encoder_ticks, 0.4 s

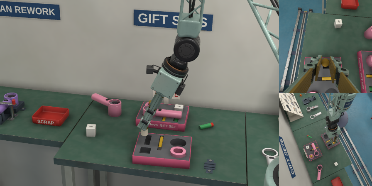R joints 48 41 134 -52 -20 9, 530 -425 131, 41 -5 -91, -8 -100 1, 25. Torso joints 191. Base. Camera 283 893 890, 18 -88 -43, -98 -21 1
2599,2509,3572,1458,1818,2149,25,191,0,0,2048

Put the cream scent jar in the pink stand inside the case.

2691,2482,3659,1375,1785,2047,18,191,0,0,2048
